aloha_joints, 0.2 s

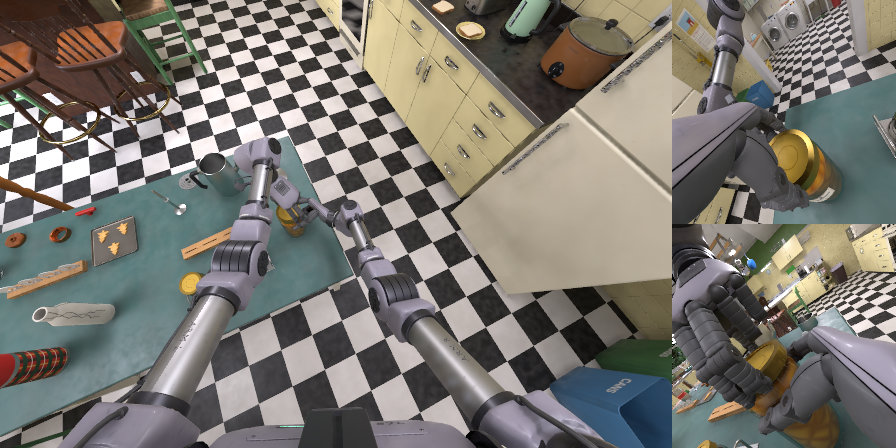R joints 33 -16 36 75 -49 -25, 555 145 126, -21 93 -29, 97 22 0, 84, tips 15 -4 125, 25 97 127, 5 93 125, -12 43 56, -28 40 51. L joints 49 -5 43 28 -113 -120, 551 156 173, 0 0 -100, 65 76 0, 83, tips 16 2 125, 25 -96 125, 5 -96 125, -12 -42 57, -27 -39 52. Torso joints 661. Base. Camera 216 -2 888, 37 -1 -93, -3 -100 0
[0.855, -0.086, 0.747, 0.494, -1.974, -2.094, 0.86, 0.016, 0.002, 0.125, 0.025, -0.096, 0.125, 0.005, -0.096, 0.125, -0.012, -0.042, 0.057, -0.027, -0.039, 0.052, 0.573, -0.272, 0.627, 1.308, -0.860, -0.437, 0.88, 0.015, -0.004, 0.125, 0.025, 0.097, 0.127, 0.005, 0.093, 0.125, -0.012, 0.043, 0.056, -0.028, 0.040, 0.051, 0.661, 0.000, 0.000, 0.000]

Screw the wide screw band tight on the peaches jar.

[0.865, -0.087, 0.726, 0.489, -1.969, -2.106, 0.86, 0.015, 0.002, 0.125, 0.025, -0.096, 0.125, 0.005, -0.096, 0.125, -0.012, -0.042, 0.057, -0.027, -0.039, 0.052, 0.575, -0.271, 0.624, 1.308, -0.860, -0.437, 0.72, 0.020, 0.048, 0.120, 0.025, 0.081, 0.129, 0.004, 0.072, 0.123, -0.012, 0.043, 0.056, -0.027, 0.040, 0.051, 0.661, 0.000, 0.000, 0.000]
